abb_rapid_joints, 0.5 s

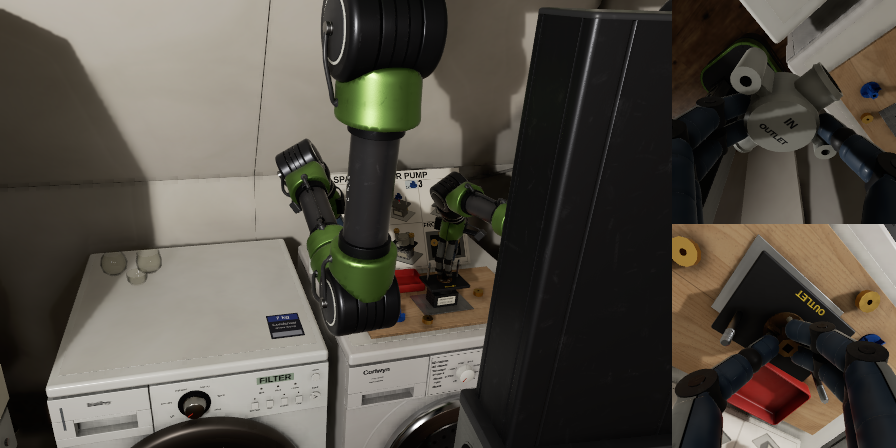R joints -15 22 66 -30 -67 -121, 619 -116 110, -7 5 -100, -80 60 8, 6, tips 0 -12 146, 12 10 147, -12 12 147. L joints 10 -2 117 35 -91 143, 458 209 240, -11 -13 -98, 78 -63 0, 48, tips 0 32 145, 12 -33 147, -12 -33 147. Torso joints 837. Base. Camera -576 375 772, 91 -15 -40, -15 -99 3
T_ROB_R: MoveAbsJ [-15.3,21.6,65.5,-29.7,-66.8,-120.7], vmax, fine, tool0;
T_ROB_R: g_MoveTo 5.7;
T_ROB_R: Set_thumb [0.0,-11.9,145.6];
T_ROB_R: Set_index [11.5,9.7,146.9];
T_ROB_R: Set_middle [-11.5,11.9,147.4];
T_ROB_L: MoveAbsJ [10.3,-2.2,116.9,35.0,-91.4,142.7], vmax, fine, tool0;
T_ROB_L: g_MoveTo 48.4;
T_ROB_L: Set_thumb [0.0,32.2,145.5];
T_ROB_L: Set_index [11.5,-33.1,146.5];
T_ROB_L: Set_middle [-11.5,-33.5,146.7];
Set_torso [836.6];
Set_base [0.0,0.0,0.0];

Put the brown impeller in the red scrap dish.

T_ROB_R: MoveAbsJ [-15.5,21.5,74.0,-28.4,-74.1,-124.9], vmax, fine, tool0;
T_ROB_R: g_MoveTo 0.0;
T_ROB_R: Set_thumb [0.0,-7.0,143.8];
T_ROB_R: Set_index [11.5,6.3,145.0];
T_ROB_R: Set_middle [-11.5,6.8,145.8];
T_ROB_L: g_MoveTo 33.4;
T_ROB_L: Set_thumb [0.0,24.3,144.2];
T_ROB_L: Set_index [11.5,-27.5,145.6];
T_ROB_L: Set_middle [-11.5,-27.0,145.7];
Set_base [0.0,0.1,0.0];
